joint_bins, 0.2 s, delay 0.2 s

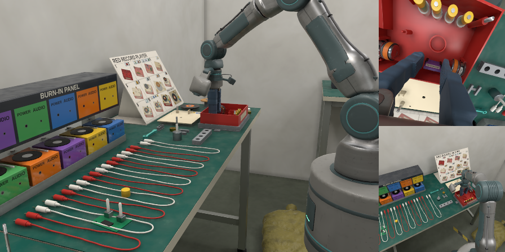R joints 29 30 94 1 57 -26, 529 -276 47, -1 3 -100, 8 100 3, 40. Torso joints 18. Base. Camera 272 995 382, 26 -92 -29, -96 -27 -1

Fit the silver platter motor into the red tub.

126 121 120 128 143 130 112 128 128 128 128
